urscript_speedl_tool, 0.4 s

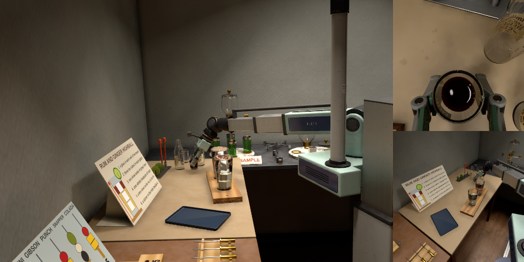R -52 561 1992, -57 82 -7, -12 0 99, 44. Base. Camera 614, -1 20 98, 100 6 0

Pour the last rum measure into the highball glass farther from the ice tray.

speedl(in_tool([0.074, -0.107, -0.188, 0.12, -0.22, -0.40]), a=5)
rq_move(169)
set_base([0.000, 0.000, 0.000])
